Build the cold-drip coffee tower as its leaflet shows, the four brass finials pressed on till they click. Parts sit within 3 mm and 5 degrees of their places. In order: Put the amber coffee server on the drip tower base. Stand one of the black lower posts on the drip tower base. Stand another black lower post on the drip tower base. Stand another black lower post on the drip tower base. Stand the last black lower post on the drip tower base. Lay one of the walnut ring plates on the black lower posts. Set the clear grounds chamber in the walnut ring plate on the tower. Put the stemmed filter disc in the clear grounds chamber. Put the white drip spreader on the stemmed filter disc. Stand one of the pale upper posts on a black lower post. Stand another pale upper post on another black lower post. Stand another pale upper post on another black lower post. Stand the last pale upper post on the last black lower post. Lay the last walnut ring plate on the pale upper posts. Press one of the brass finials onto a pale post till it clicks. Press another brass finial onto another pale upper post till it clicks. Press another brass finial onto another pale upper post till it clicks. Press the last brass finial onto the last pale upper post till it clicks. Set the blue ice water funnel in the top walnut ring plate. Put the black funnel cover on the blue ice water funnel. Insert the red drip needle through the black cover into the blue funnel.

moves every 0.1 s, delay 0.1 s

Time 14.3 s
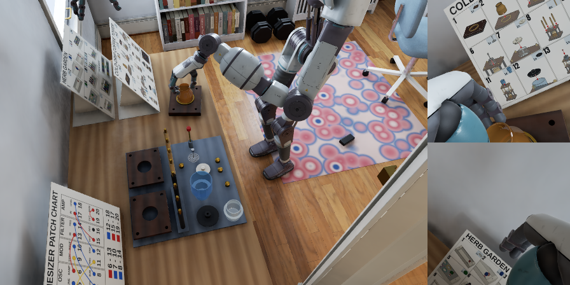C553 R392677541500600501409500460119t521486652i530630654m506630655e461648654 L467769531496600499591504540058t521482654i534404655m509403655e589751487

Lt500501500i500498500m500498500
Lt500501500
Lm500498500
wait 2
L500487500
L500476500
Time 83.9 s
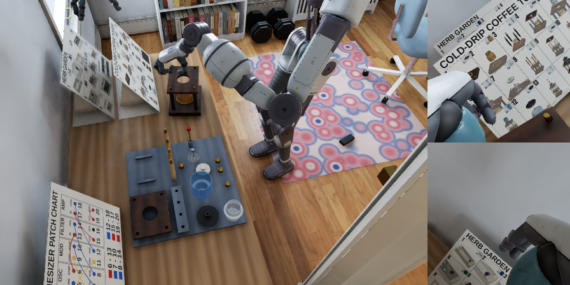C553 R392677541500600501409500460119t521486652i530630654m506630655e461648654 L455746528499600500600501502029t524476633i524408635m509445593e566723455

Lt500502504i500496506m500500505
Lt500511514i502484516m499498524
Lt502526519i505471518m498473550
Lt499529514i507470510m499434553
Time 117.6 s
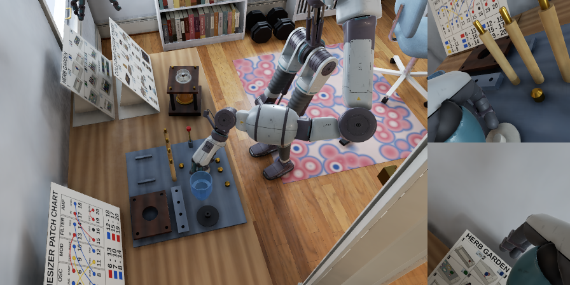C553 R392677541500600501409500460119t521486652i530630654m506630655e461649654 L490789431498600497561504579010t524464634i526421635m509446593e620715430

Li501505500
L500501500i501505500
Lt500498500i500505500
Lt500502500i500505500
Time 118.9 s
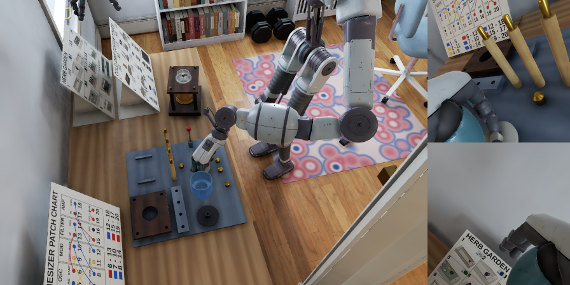C553 R392677541500600501409500460119t521486652i530630654m506630655e461648654 L490783431497600497561504579002t524460632i527428635m509446585e621713428

L500491500m500500496
hold
Lm500499498
hold
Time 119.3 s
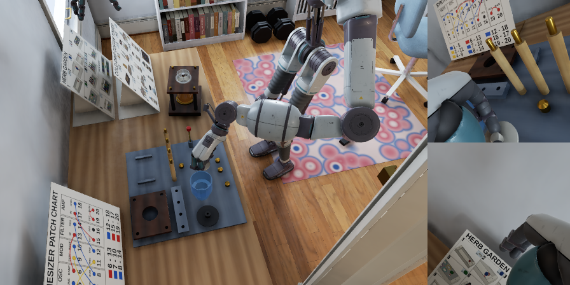C553 R392677541500600501409500460119t521486652i530630654m506630655e461648654 L490780431497600497561504579003t524460633i527428635m509446581e621713427

hold
L499488504500501500500
L498475509500502500500
L496461517500504500500t500496498m500499499e494488492
L495455524500505499500e491488492
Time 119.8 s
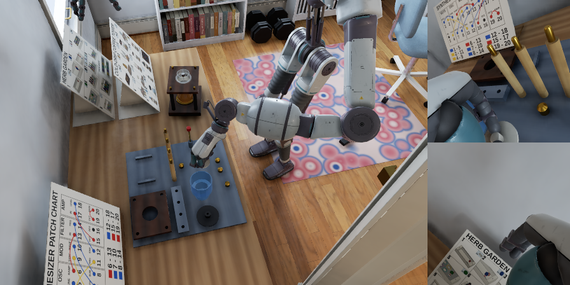C553 R392677541500600501409500460119t521486652i530630654m506630655e461648654 L490773434497600497562505578003t524460633i527428635m509445580e620710426

L492452530500507499500e487490493
L491454535501508499500t501495498i501505498e484495496
L490459539501509499500e480498498
L489461542501509500500t501494497i501506497e477500501
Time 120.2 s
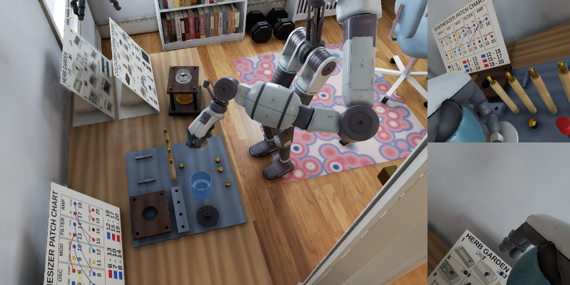C553 R392678541500600501409501460119t521486652i530630654m506630655e461649654 L487755446497600497569504572003t524460633i527428635m509444579e614708424

L488465545500510500500t501493497i501507497m500500499e473502504
L488468548500510500500t501492497e470503506
L487473550501511499500i502508496
L487477551501511499500t501495498i501505497
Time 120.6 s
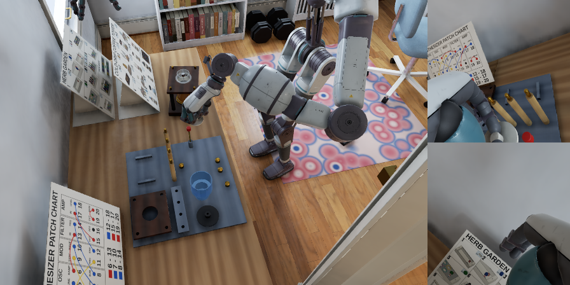C553 R392677541500600501409500460119t521486652i530630654m506630655e461648654 L482741464496600497578504562003t524459633i527429635m509444579e603709426

L486481552501512499500t501494498i501506497
L486484553500512500500t500497499i500503498e464507514
L486488555500512500500e463507516
L485491555501512500500m500500501e463507518
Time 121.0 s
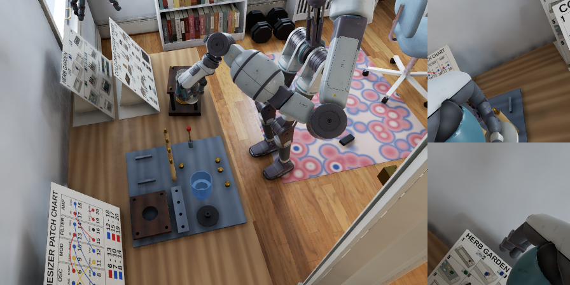C553 R392678541500600501409501460119t521486652i530630654m506630655e461648654 L477734486496600498587504548003t524460633i527428635m509444578e589712432

L485496556501512499500e465509521
L486501556501512499500e467510523
L486505555501512500500e469510524
L486509554501512500500e472511524
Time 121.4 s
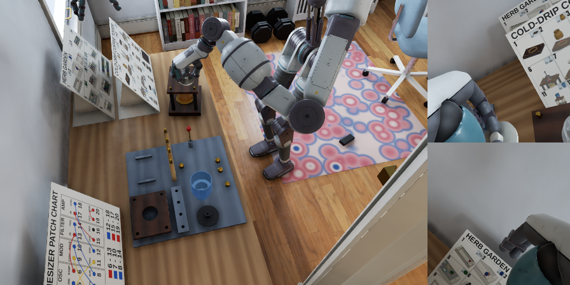C553 R392677541500600501409500460119t521486652i530630654m506630655e461648654 L471732508497600499594503533003t524460633i527428635m509444579e575716441

L487511548500511500500e477510522
L489512540500509501500t501496498i501505498e482508519
L493511528501506501500t501495498i501506498
L496510518501504500500t501494498i501506497m500500499
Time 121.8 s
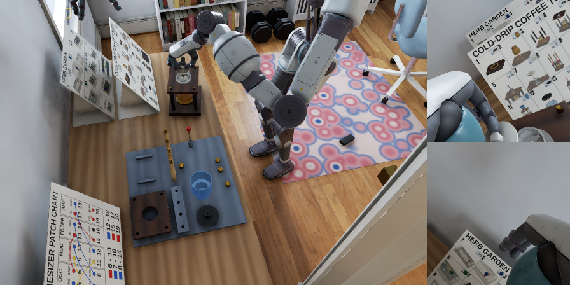C553 R392677541500600501409500460119t521486652i530630654m506630655e461649654 L467737527497600499598503520003t524460633i527428635m509444579e567719450

L498505508t501493498i501507497
L499502503t501496499i501504498
Lt501497499i501503499
Lm500500501
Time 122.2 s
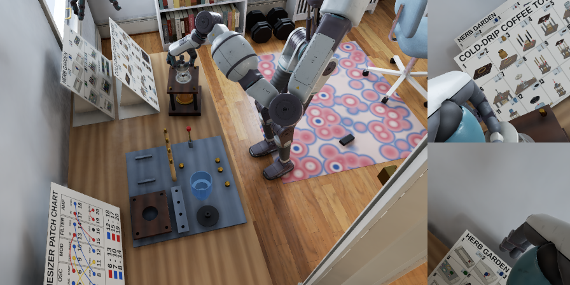C553 R392677541500600501409500460119t521486652i530630654m506630655e461649654 L466739530497600500598503517003t524460633i527429635m509444578e566720451

Lt500497499
L500504500
L501512500501500501500
L501516500
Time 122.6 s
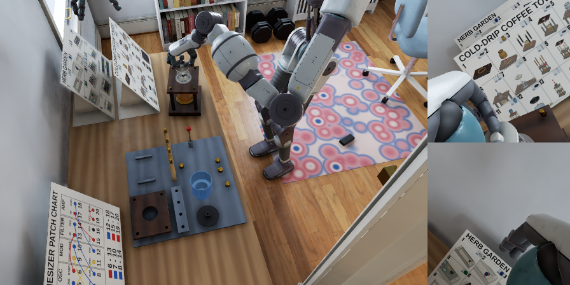C553 R392677541500600501409500460119t521486652i530630654m506630655e461648654 L466740530497600500598503517003t524460633i528428636m509444579e567721451

L501514499
L500509499
L500509500
L499508500
